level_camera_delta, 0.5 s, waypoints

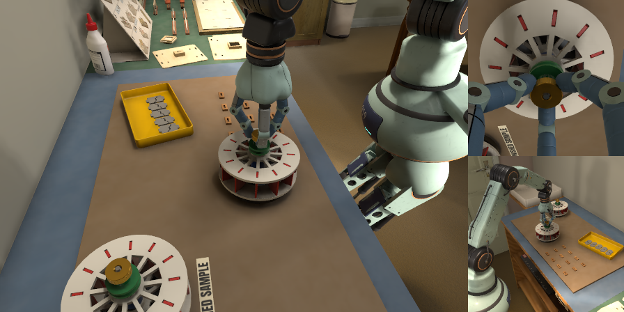R 47 355 464, 0 100 1, 88 0 -48, 23, tips 0 -19 146, 17 9 146, -17 11 146. Base. Camera 487, 0 66 75, 100 0 0

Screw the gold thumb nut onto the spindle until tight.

R500502500500626500486t500520489i474487484m526485483 B500500500
